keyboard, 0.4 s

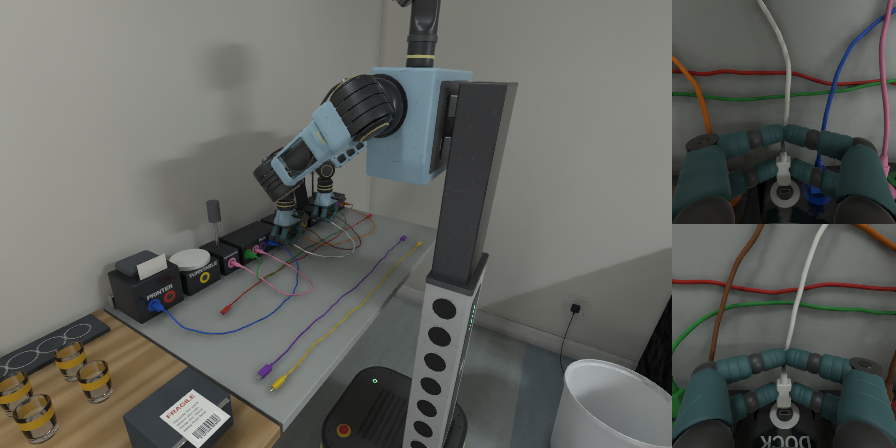R -29 545 1258, 3 100 -2, -52 0 -86, 0, tips 19 -5 109, 19 7 109, -19 12 107, -19 -13 107. L -151 545 1058, 3 100 -8, -55 -5 -83, 0, tips 19 5 109, 19 -7 109, -19 -13 108, -19 12 108. Base. Camera 566, 1 40 92, 100 -2 0

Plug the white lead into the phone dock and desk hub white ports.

R> a7 r1 w4 L> a7 w4
